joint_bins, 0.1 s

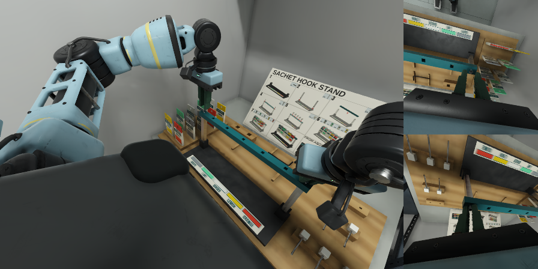R joints 118 10 -88 106 -103 81 -112, 444 74 1078, 36 22 -91, -49 87 1, 8. L joints 136 72 -105 100 99 -99 28, 445 444 1097, 0 1 -100, 0 100 1, 18. Torso joints 463. Base. Head 51 41. Camera 130 66 1388, 47 58 -66, 78 -63 0

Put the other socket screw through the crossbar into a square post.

128 128 128 128 128 128 128 43 128 128 128 128 128 128 128 41 128 128 128 128 128 128
